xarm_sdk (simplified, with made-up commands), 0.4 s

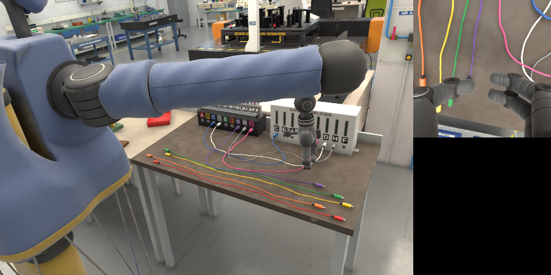R 687 -590 77, 1 -11 -99, 97 22 -2, 21, tips 0 -22 159, 15 21 160, -15 21 160. Base. Camera -346 -898 779, 70 55 -47, 57 -81 -10
arm.set_servo_cartesian([686.7, -590.4, 77.2, -178.9, 6.2, 103.0])
arm.set_gripper_position(116)
arm.move_thumb(0.0, -22.3, 158.5)
arm.move_index(15.2, 21.1, 160.0)
arm.move_middle(-15.2, 20.9, 159.8)
base.move(0.0, 0.0, 0.0)

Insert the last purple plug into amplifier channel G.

arm.set_servo_cartesian([659.5, -652.9, 59.3, -179.9, 6.7, 93.5])
arm.set_gripper_position(119)
arm.move_thumb(0.0, -22.9, 158.5)
arm.move_index(15.2, 21.3, 159.9)
arm.move_middle(-15.2, 21.0, 159.7)
base.move(0.1, 0.0, 0.0)
